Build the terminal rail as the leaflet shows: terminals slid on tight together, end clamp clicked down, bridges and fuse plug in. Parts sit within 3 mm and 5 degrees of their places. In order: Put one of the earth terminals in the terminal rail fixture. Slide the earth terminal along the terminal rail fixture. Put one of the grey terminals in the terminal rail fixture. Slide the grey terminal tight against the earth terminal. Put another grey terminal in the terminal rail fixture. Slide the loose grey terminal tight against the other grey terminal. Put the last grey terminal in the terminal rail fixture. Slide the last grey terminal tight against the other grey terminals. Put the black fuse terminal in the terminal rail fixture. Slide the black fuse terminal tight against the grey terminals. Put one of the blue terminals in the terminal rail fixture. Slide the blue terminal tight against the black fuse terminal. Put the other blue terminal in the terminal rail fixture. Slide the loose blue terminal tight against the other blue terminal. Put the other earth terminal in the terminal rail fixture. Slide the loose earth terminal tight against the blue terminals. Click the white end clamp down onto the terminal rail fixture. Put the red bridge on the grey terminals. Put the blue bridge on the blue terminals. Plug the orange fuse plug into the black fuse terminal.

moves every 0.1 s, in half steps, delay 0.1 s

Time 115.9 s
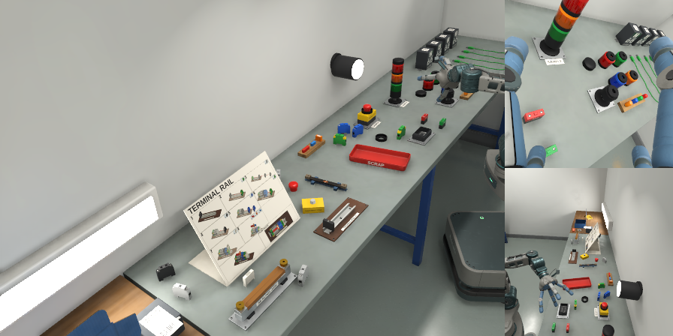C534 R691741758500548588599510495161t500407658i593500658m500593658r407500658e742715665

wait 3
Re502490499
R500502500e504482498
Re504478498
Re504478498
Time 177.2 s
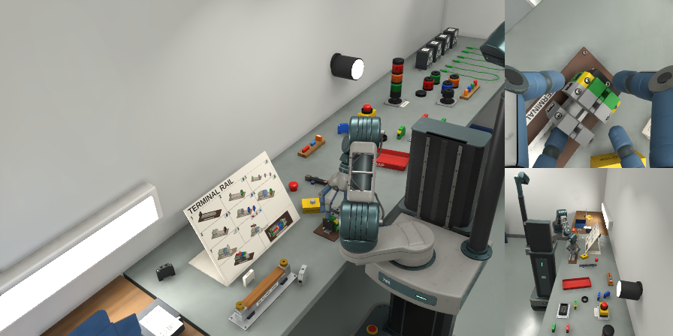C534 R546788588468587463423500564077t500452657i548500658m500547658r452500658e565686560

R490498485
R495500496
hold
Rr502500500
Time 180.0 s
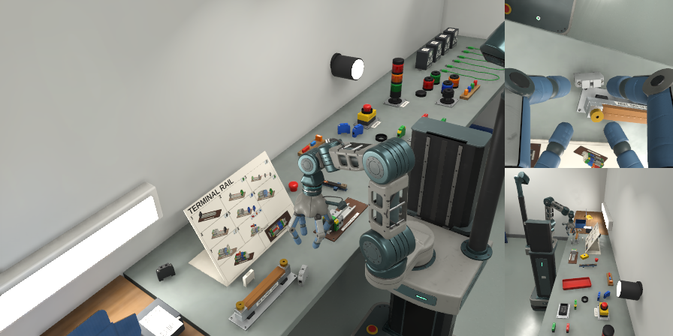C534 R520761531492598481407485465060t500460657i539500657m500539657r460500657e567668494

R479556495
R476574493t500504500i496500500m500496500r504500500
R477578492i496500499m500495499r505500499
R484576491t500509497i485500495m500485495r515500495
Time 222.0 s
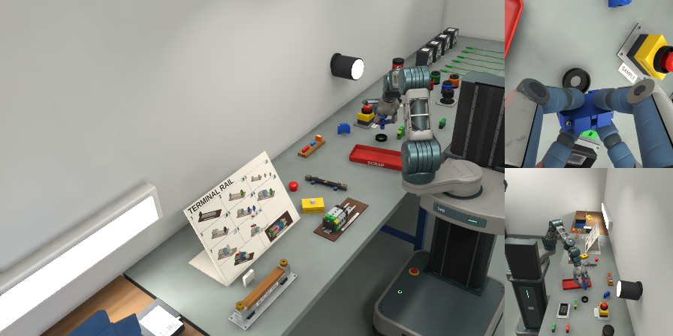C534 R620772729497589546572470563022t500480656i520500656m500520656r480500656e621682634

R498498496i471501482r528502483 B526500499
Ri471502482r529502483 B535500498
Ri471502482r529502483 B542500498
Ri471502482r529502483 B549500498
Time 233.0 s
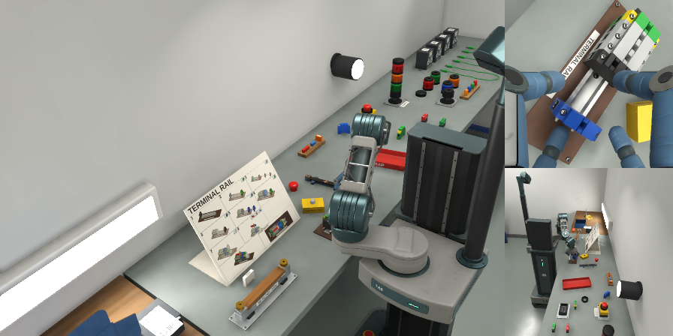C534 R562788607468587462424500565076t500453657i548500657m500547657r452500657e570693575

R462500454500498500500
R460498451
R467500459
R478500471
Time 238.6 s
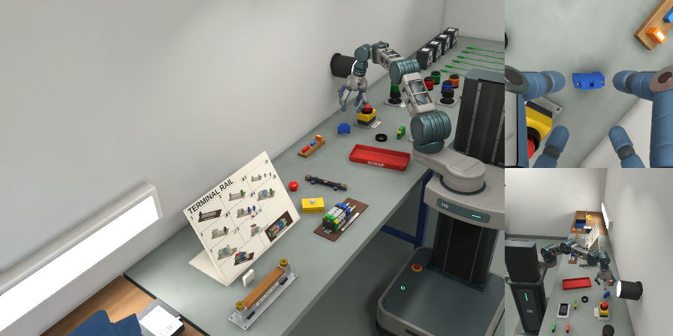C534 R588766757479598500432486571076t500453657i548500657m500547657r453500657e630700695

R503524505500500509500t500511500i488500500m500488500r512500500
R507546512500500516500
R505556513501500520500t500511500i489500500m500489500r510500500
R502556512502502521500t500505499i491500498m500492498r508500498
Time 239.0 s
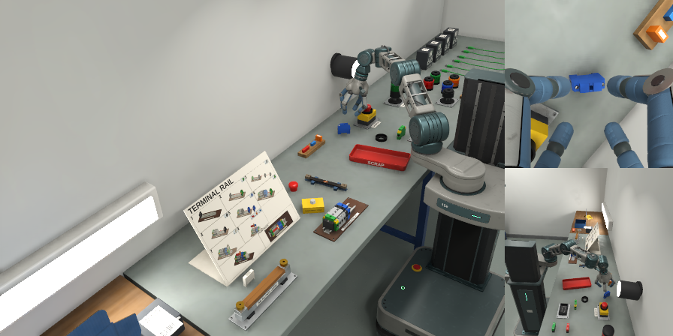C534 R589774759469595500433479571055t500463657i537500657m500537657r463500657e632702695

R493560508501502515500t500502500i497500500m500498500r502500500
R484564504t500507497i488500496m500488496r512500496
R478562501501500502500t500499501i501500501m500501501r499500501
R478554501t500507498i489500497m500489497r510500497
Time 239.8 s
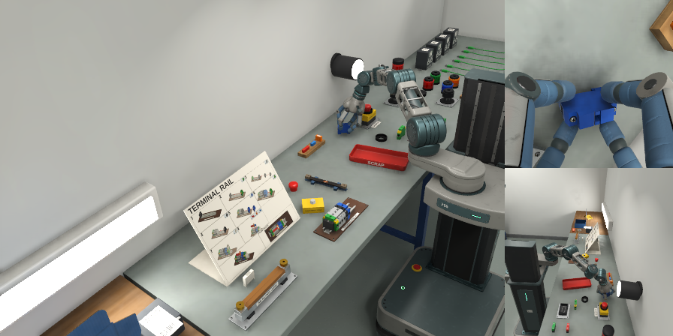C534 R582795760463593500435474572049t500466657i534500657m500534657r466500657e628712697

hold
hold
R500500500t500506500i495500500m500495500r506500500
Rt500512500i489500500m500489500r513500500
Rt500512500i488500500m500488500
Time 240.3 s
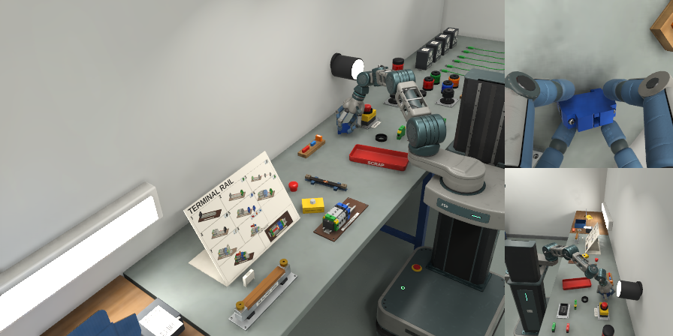C534 R582795760463593501436474572045t500469658i532500657m500532657r468500658e628712697

Rt500503499i496500499m500496499r505500498
Rt500510496i485500494m500486494r515500494
Rt500517491i476500487m500476487r525500486
Rt500521489i470500483m500470483r531500482
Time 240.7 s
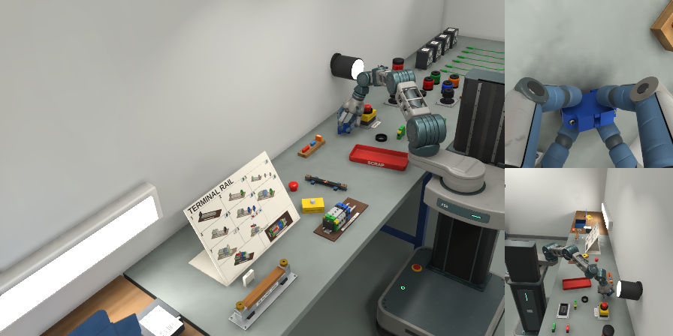C534 R582795760463593501436474572025t500478656i522500656m500522656r479500656e628712697

hold
Rr528500483
hold
hold
R505476488
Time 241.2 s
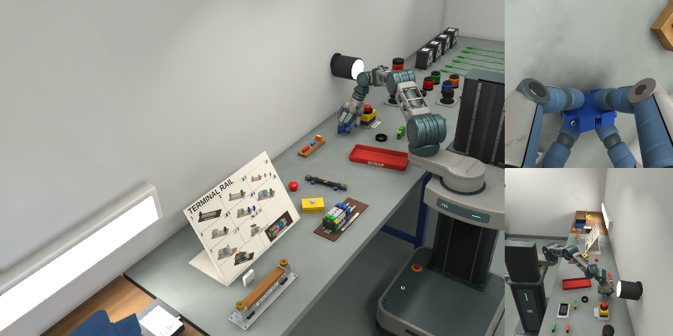C534 R583794760463593501436474572022t500480656i520500655m500520655r480500656e628712697

R512450476
R512430459
R508420451500502500500
R496418437500506500500
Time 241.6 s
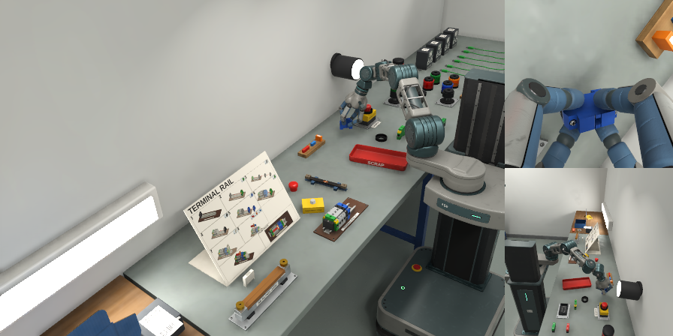C534 R585781753462593502436473572022t500480656i520500655m500520655r480500656e628700689

R486420423500510500500
R482428410502514504500
R480438402506516506500
R479450396508516507500
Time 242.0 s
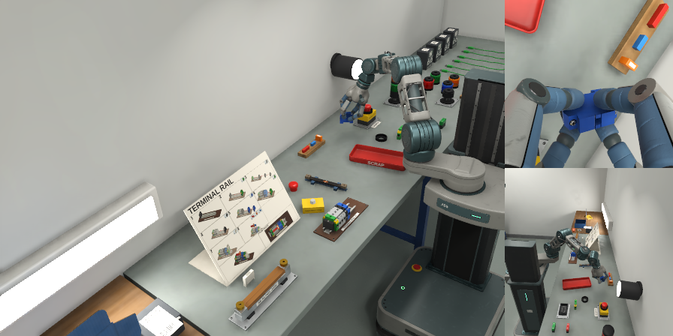C534 R581766735460591508445469577022t500480656i520500655m500520655r480500656e625684666

R481460392506516506500
R485470390502516504500
R485478388499516503500
R486486385497516504500
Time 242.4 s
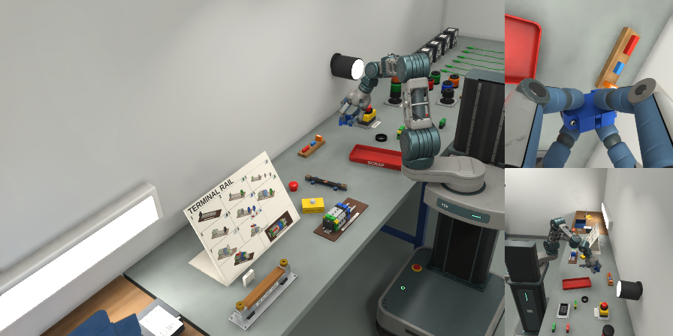C534 R577759712458589516456464582022t500480656i520500655m500520655r480500656e623674639

R491492385497516504500
R493500386497516504500
R495506385496516502500
R498512386496518500500
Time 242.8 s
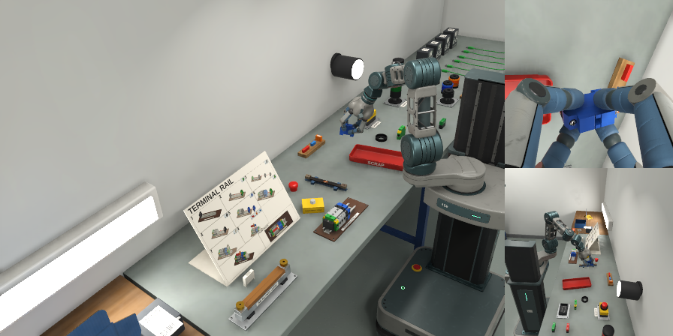C534 R576759687457588520467464588022t500480656i520500655m500520655r480500656e624669615

R499516387496516500500
R502522388495516498500
R503528390494516497500
R503532390494516497500
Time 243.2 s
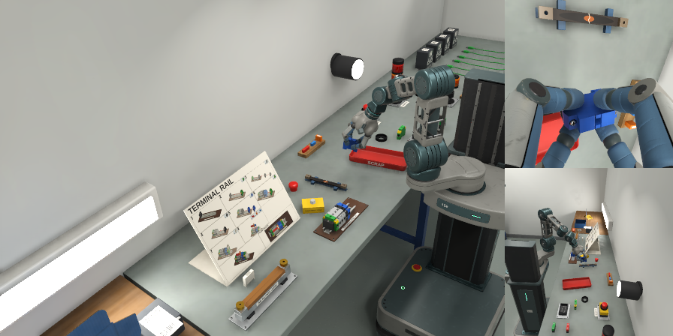C534 R576765660461589522480468593022t500480656i520500655m500520655r480500656e628668594

R503536392495516496500
R505542395494516492500
R505548398494516489500
R502556402496514493500e519502476
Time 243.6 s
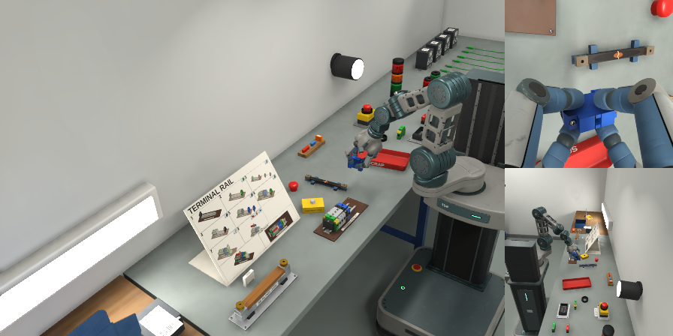C534 R577773641467592523489472595022t500480656i520500655m500520655r480500656e634668582

R499560405498512496500e504504482
R495562419500508500500
R488562434500504500500
R482554458
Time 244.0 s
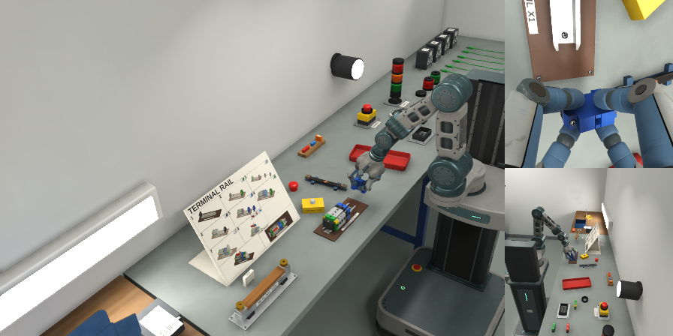C534 R576786623470592525495472596022t500480656i520500655m500520655r480500656e631670581

R483538473500500500500
R490518485
R495506496
hold
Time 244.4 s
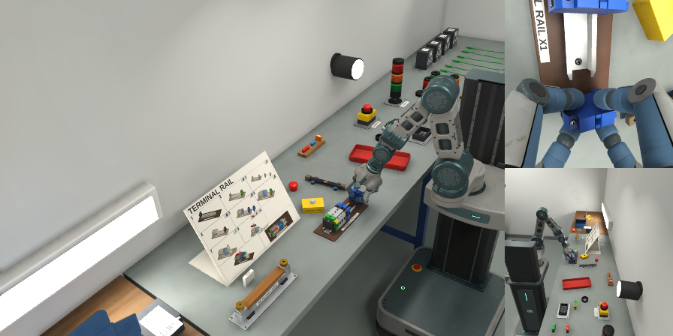C534 R573792620470592525495472596022t500480656i520500655m500520655r480500656e626671582

hold
R497500495
R493500490
R489498488499502498500
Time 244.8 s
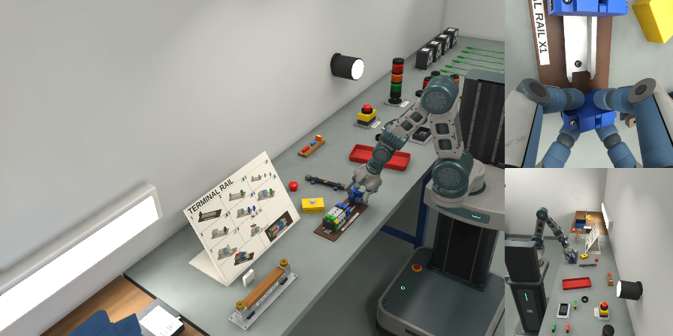C534 R573792619470592525495472596022t500480656i520500655m500520655r480500656e626671582

R489498488
R488500486e500504491
R488500486e502510487
R487498484
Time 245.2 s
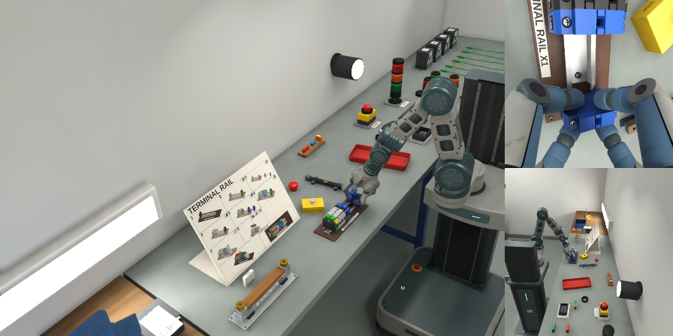C534 R570792616471593525496473596022t500480656i520500655m500520655r480500656e626672580

R487498484
R484500483
R485500481i473499484r528499482
R491500487
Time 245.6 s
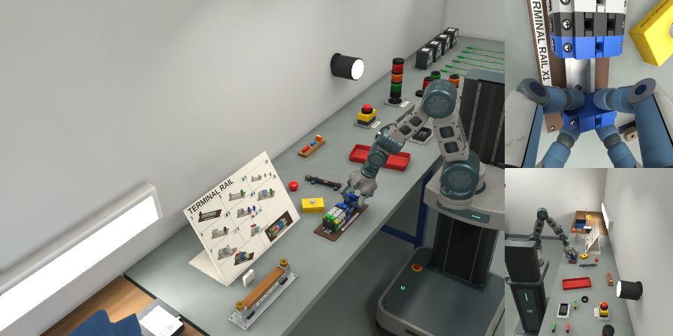C534 R567791612471593525496473596022t500480656i520500655m500520655r480500656e625673578

hold
hold
R499500498t500514493i479499489m499480489r522499488
Rt500505498i493500497m500493497r508500497
R496500497t500499500i501500500m500501500r499500500
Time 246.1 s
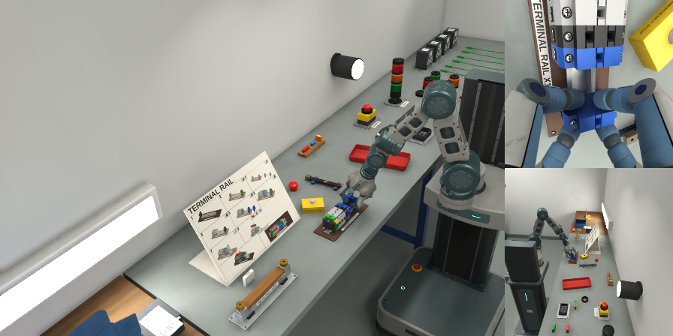C534 R567791611471592525496473596022t500479656i521500656m500520655r480500656e625673578

R496500497t500497500i503500500m500503500r497500500
R496500497t500495500i505500500m500505500r495500500
R499500498498496501500t500481500i519500500m500519500r481500500e506506499
R505496504490476503500t500471501i529500501m500529501r471500500e522502516
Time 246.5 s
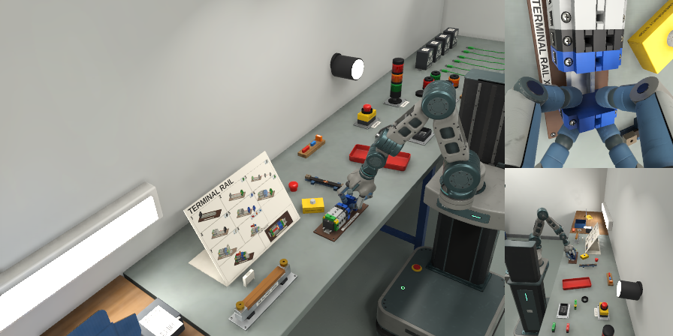C534 R566791611471592524495473596031t500475656i525500656m500525656r475500656e625673578

R509488513480456504500t500480501i521500501m500521501r478500501
R504484516476446506500t500492501i510500501m500510501r489500501
R498484508474442507500r498500500
R493486499474442507500
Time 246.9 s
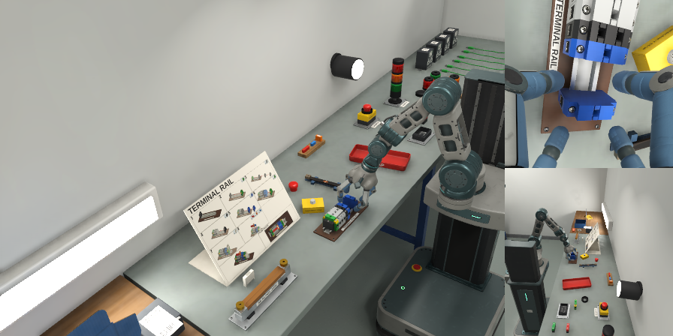C534 R567789612464593502466485593077t500452657i548500657m500548657r452500657e627673587

R489490497474442507500r501500500
R486498494474442507500
R483504489474446507500
R479504482482464505500
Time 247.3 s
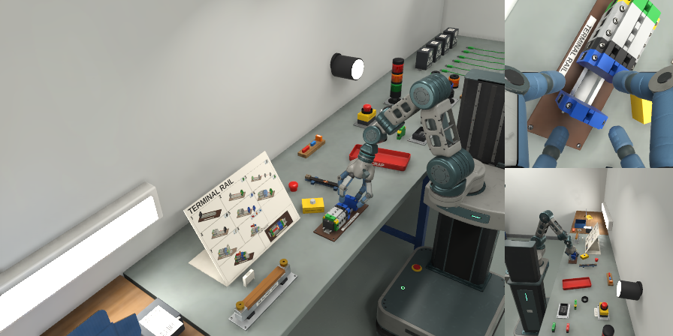C534 R564788610466589470431498572076t500453658i548500658m500547657r452500657e619677602

R477502474
R471500463
R467500459
R468500465500500500500
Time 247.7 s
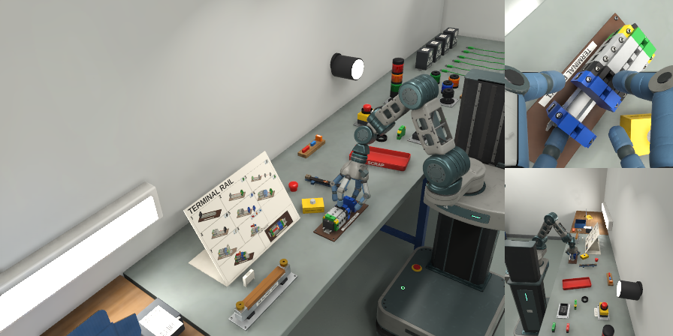C534 R559788604468587462423500564076t500453658i547500658m500547657r452500657e615678602

R477500474
R490500485
R497500495
hold
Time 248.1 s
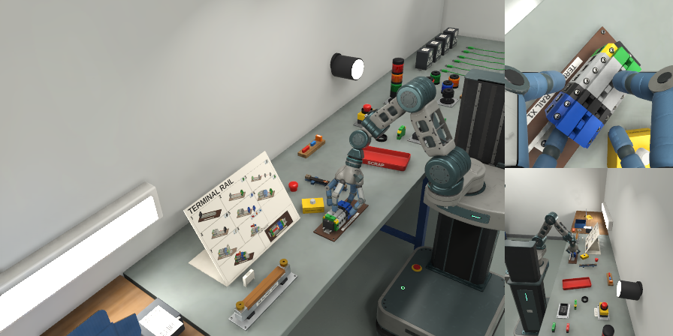C534 R555788599468587462423500564076t500453658i547500658m500547657r452500658e614678600

hold
R508476511
R517450527r502500500
R518436556501506502500
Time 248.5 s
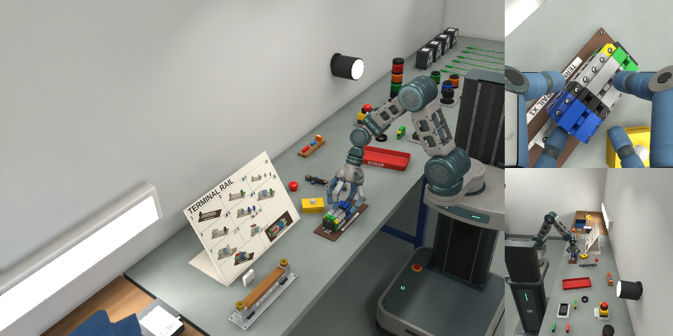C534 R556783601468587462423500564076t500453658i547500658m500547657r452500658e617676599

R516440582503516501500
R514450599503528501500
R512462607504538500500
R515472610506546499500
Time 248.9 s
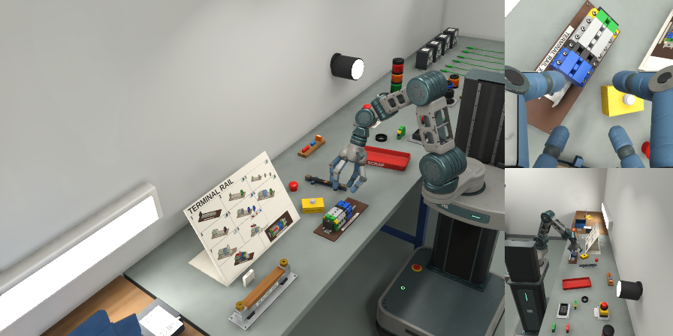C534 R560772621461587471437498577076t500453658i547500658m500547657r453500658e623673601

R519476612507550501500
R523478610510554502500
R525482611509556500500
R529484609509554500500
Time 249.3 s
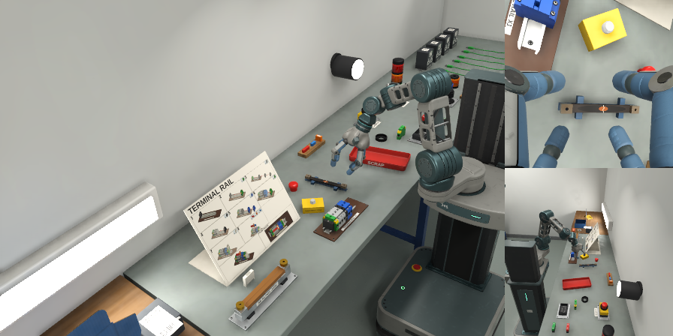C534 R564767645454588492471493595076t500453658i547500658m500547657r453500658e625672601

R533484609509554500500
R539484606509556500500
R542486604508556498500
R547490602507554496500
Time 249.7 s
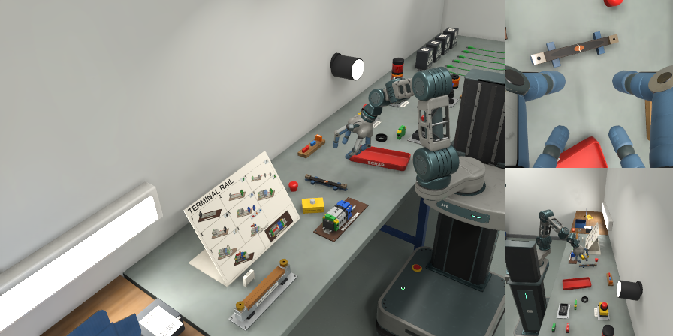C534 R572764669456588516511488599076t500453658i547500658m500547657r453500658e626671603

R551490600507554496500
R554490598507554496500
R558490596504556495500
R566494594503556494500
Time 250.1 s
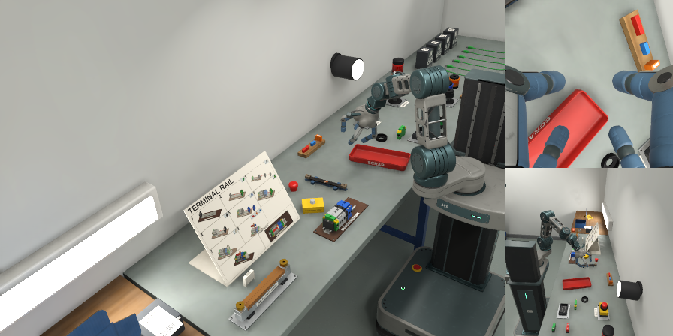C534 R586762694471589536553483583076t500453658i547500658m500547657r453500658e625672608

R570496589502554492500
R575496585501554493500
R575496582498556492500
R581498579495556491500
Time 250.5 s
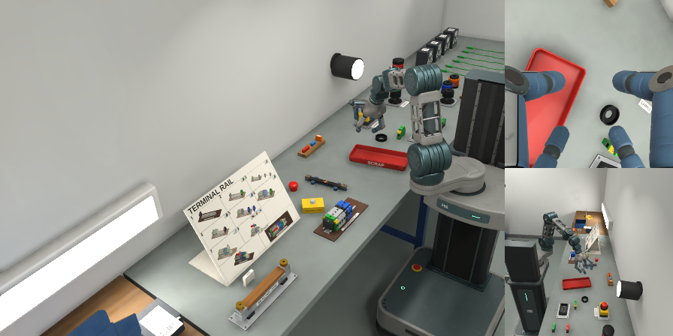C534 R601761710490590543578481559076t500453658i547500658m500547657r453500658e622673618

R587502574494554489500
R591508569491552487500
R595512563486552487500
R596520557490546490500
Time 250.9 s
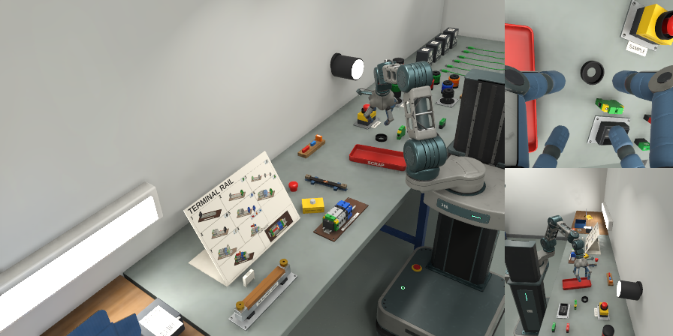C534 R621763725513593535593477527076t500453658i547500658m500547657r453500658e620678635

R594530549494536494500e510530570
R581542536498522496500e516530555
R560548527501512497500
R532534517
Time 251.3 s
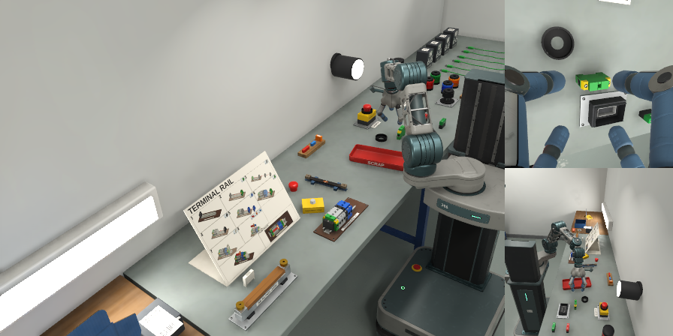C534 R638771733522593529596474509076t500453658i547500658m500547657r453500658e622684648

hold
hold
hold
R510526506t500506500i494500500m500494500r506500500
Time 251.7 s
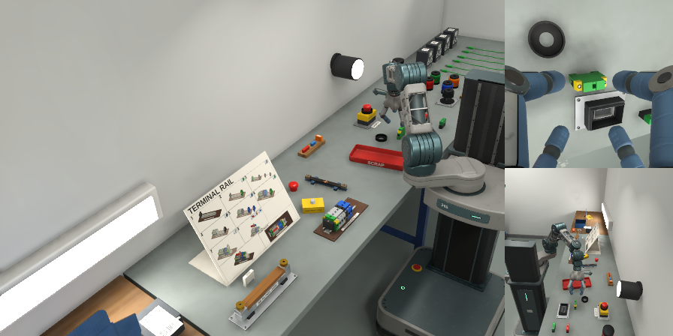C534 R639772734523593529596474509076t500453658i547500658m500547657r453500658e623685649

R520550512t500512500i488500500m500488500r512500500
R523564517t500512500i488500500m500488500
R518562517t500506498i491500498m500491498r509500498
R516556517t500503500i496500500m500496500r504500500
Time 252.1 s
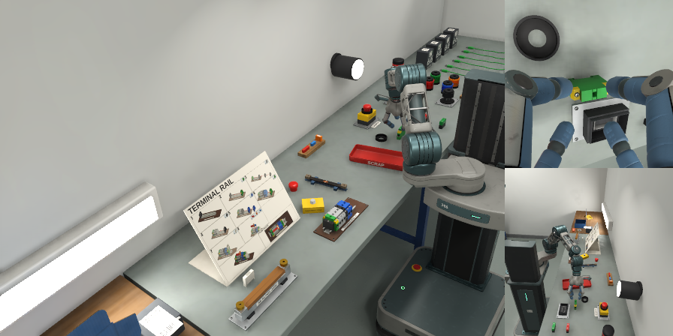C534 R644786738523593529596474509051t500465657i535500657m500535657r465500657e625690656

R510548515t500508498i489500497m500489497r511500497
R509542513t500501501i500500501m500500501r500500501
R508534511t500507498i489500497m500489497r511500497
R506520506t500496501i504500501m500505501r496500501
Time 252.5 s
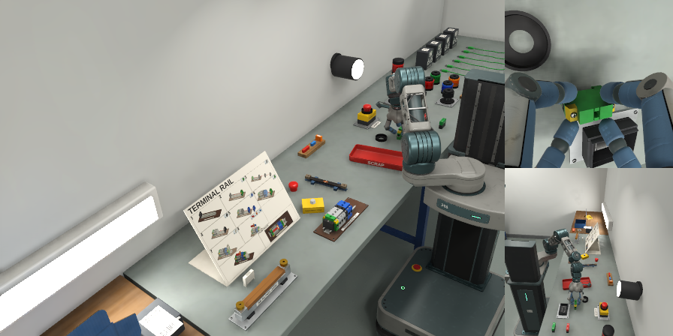C534 R646794740523593529596474509043t500469657i530500656m500530656r470500656e626694661

Ri504500501m500504501r496500501
hold
hold
Rt500506500i495500500m500495500r505500500
Rt500512500i489500500m500489500r511500500
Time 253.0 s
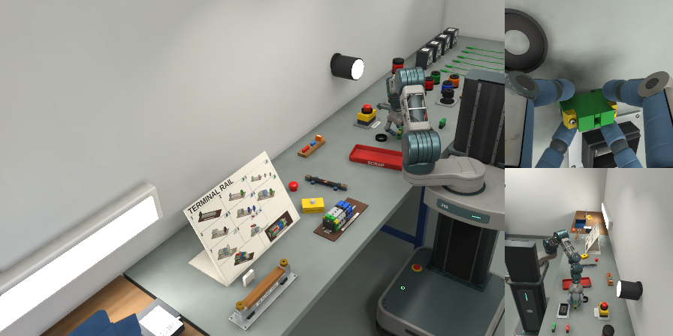C534 R646795740523593529596474509048t500467657i533500657m500533657r467500657e626695662

Rt500512500i489500500m500489500r511500500
Rt500503499i495500499m500496499r505500499
Rt500509496i485500494m500485494r515500494
Rt500516491i475500486m500475486r526500486
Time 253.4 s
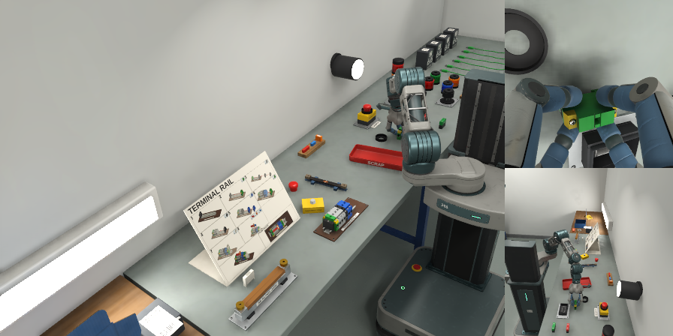C534 R646795740523593529596474509029t500476657i524500657m500524657r476500657e626695661

Rt500521489i470500482m500470482r530500482
Rt500519490i472500483m500472483r528500483
Rt500518491m500473484r527500484
Rt500517491
hold
R500494500
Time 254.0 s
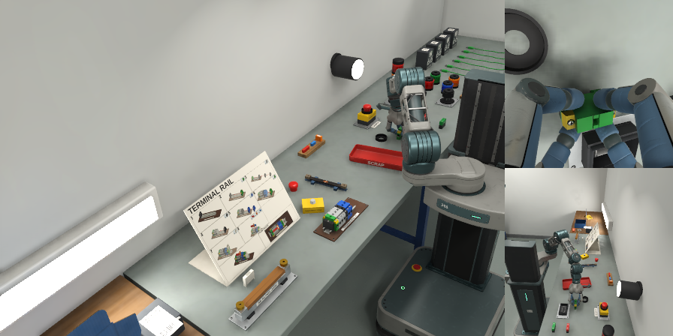C534 R646795740523593529596474509022t500480655i520500655m500520655r480500655e626695662

R500472500
R497444499
R483420498500496500500
R464410496500492500500
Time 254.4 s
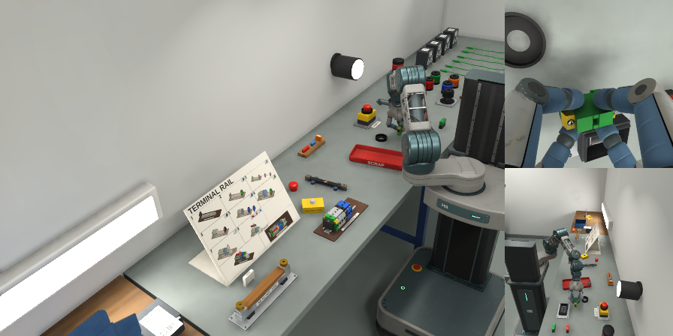C534 R645784740522593530596474510022t500480655i520500655m500520655r480500655e625690658

R442412488500486500500
R427422478500478500500
R418432465504472500500
R415444455510468502500
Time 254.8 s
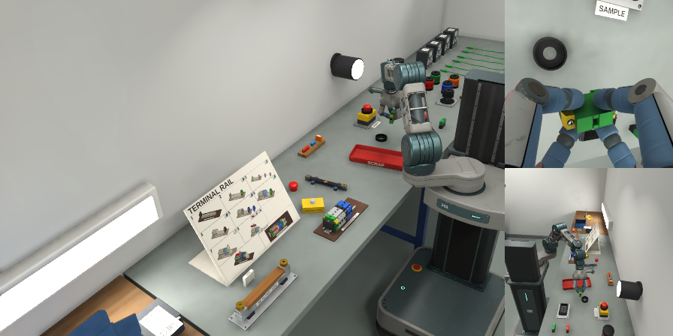C534 R628766735516592536593473526022t500480655i520500655m500520655r480500655e621683646

R415454443511464503500
R417464433508464502500
R421472424505464502500
R426480417503466501500
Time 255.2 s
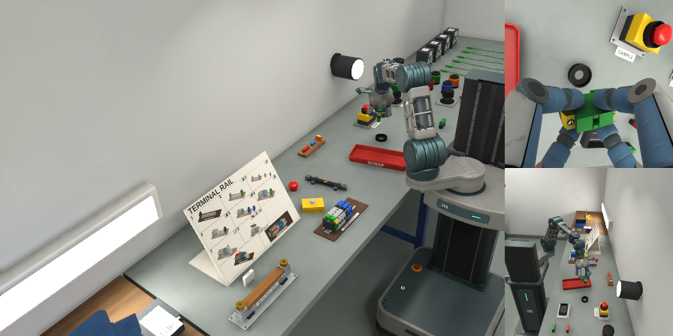C534 R610758720504590544583472548022t500480655i520500655m500520655r480500655e620676627

R433488413503466501500
R436494409503464501500
R442500404500464500500
R446504399500466500500
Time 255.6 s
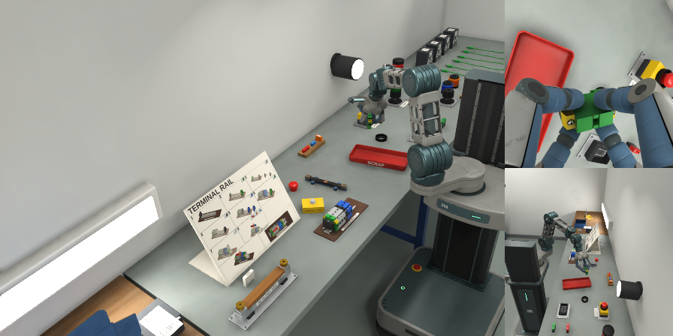C534 R598757703494589546570471566022t500480655i520500655m500520655r480500655e622672610

R453510398500466500500
R457516398499466498500
R461520396496464497500
R465524396496464497500
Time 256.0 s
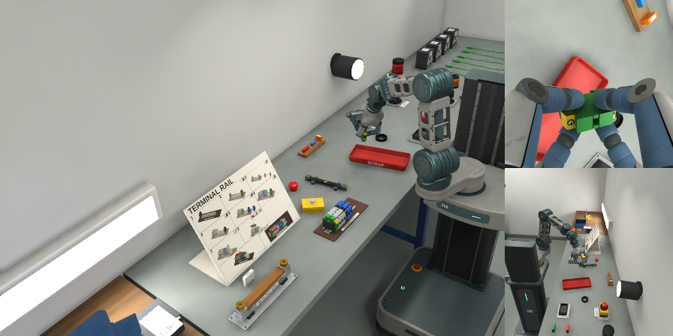C534 R588760681483589542551471581022t500480655i520500655m500520655r480500655e627670595

R470526393498464496500
R475530393497466495500
R476534395494466494500
R479538398494466494500
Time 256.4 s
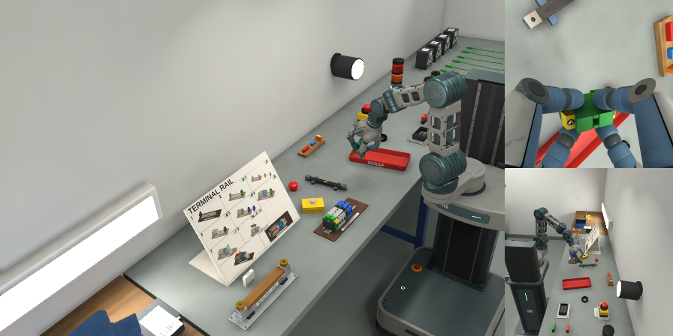C534 R582767658476590535527471592022t500480655i520500655m500520655r480500655e632669585

R482544398495466491500
R484546398494466489500
R486552401495470491500
R486556406498476496500e503506489
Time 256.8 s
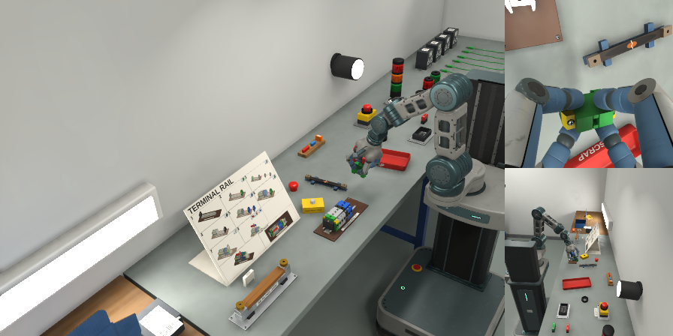C534 R578777636474593527502473596022t500480655i520500655m500520655r480500655e634669581

R484558418500484500500e495516496
R483558434500492500500e480518501
R484550457
R481538474
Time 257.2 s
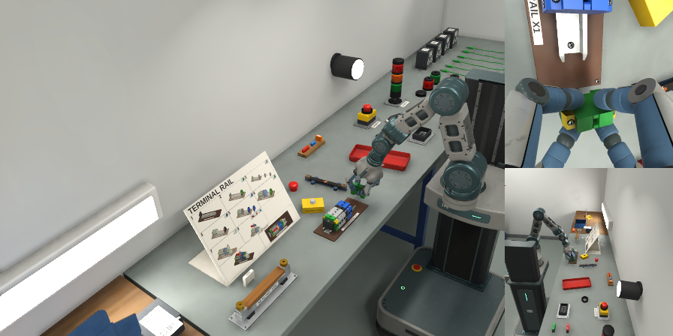C534 R574789622473593524495473596022t500480655i520500655m500520655r480500655e630673581

R491520487
hold
hold
hold
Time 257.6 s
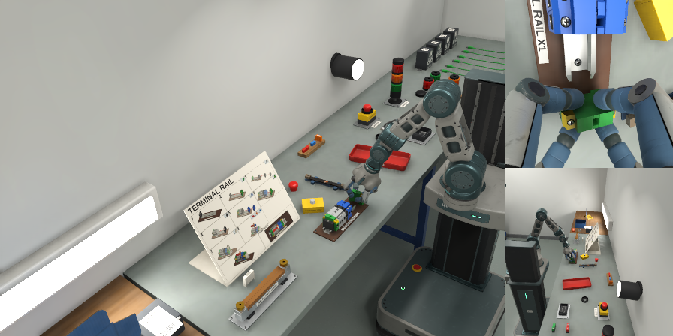C534 R573792620473593524495473596022t500480655i520500655m500520655r480500655e628674581

hold
R495498496498498501500
R490496490
R488496486
R488498486
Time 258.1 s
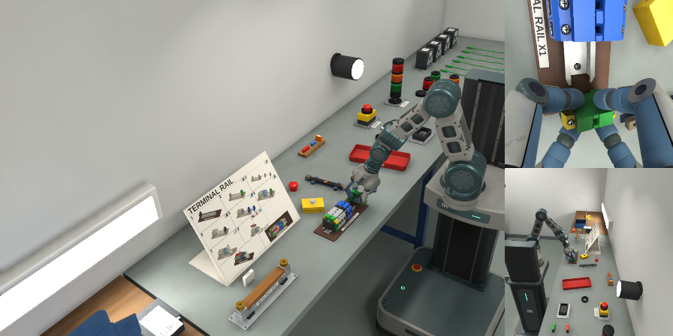C534 R572791618472593523494474596022t500480655i520500655m500520655r480500655e628674581

R488500486
R487500484
R485498481
R486498482
